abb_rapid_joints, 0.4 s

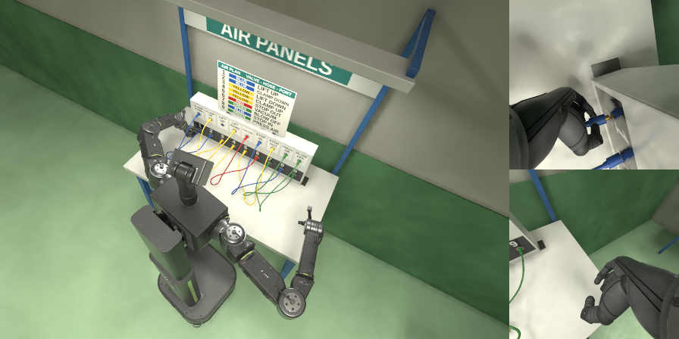R joints 86 104 -81 127 88 -65 84, 393 -374 1052, 9 62 -78, 65 -63 -42, 14, tips 14 21 91, 14 58 91, 6 37 63, -8 34 56, -17 33 50. L joints 74 67 -107 52 142 -45 85, 559 517 870, 65 -67 -36, 9 -40 91, 3, tips 12 -28 91, 15 -49 93, 5 -38 53, -8 -36 46, -19 -36 43. Torso joints 740. Base. Camera -244 -444 2212, 50 30 -81, 63 -77 10
T_ROB_R: MoveAbsJ [86.1,103.6,-81.5,126.7,88.5,-65.0,84.3], vmax, fine, tool0;
T_ROB_R: g_MoveTo 13.7;
T_ROB_R: Set_thumb [14.3,21.1,90.5];
T_ROB_R: Set_index [14.4,57.8,91.1];
T_ROB_R: Set_middle [5.6,37.0,62.6];
T_ROB_R: Set_ring [-8.1,33.8,55.7];
T_ROB_R: Set_little [-17.4,32.6,50.1];
T_ROB_L: MoveAbsJ [73.9,67.4,-106.6,52.5,142.3,-45.0,85.3], vmax, fine, tool0;
T_ROB_L: g_MoveTo 3.0;
T_ROB_L: Set_thumb [11.8,-28.0,90.5];
T_ROB_L: Set_index [15.0,-48.7,93.0];
T_ROB_L: Set_middle [5.5,-38.4,52.7];
T_ROB_L: Set_ring [-8.4,-36.5,46.3];
T_ROB_L: Set_little [-18.7,-35.5,42.7];
Set_torso [739.5];
Set_base [0.0,0.0,0.0];

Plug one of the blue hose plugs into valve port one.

T_ROB_R: MoveAbsJ [86.1,103.8,-81.5,126.8,88.5,-65.0,84.2], vmax, fine, tool0;
T_ROB_R: g_MoveTo 14.2;
T_ROB_R: Set_thumb [14.4,20.5,90.1];
T_ROB_R: Set_index [14.5,58.3,91.1];
T_ROB_R: Set_middle [5.6,37.1,62.7];
T_ROB_R: Set_ring [-8.2,33.9,55.3];
T_ROB_R: Set_little [-17.7,33.1,49.6];
T_ROB_L: MoveAbsJ [74.7,70.7,-107.2,58.7,140.3,-42.3,87.3], vmax, fine, tool0;
T_ROB_L: g_MoveTo 6.9;
T_ROB_L: Set_thumb [14.7,-24.7,90.7];
T_ROB_L: Set_index [15.1,-54.7,91.7];
T_ROB_L: Set_middle [5.5,-36.2,62.4];
T_ROB_L: Set_ring [-8.3,-34.1,54.6];
T_ROB_L: Set_little [-17.4,-32.8,49.7];
Set_base [0.3,0.1,0.0];
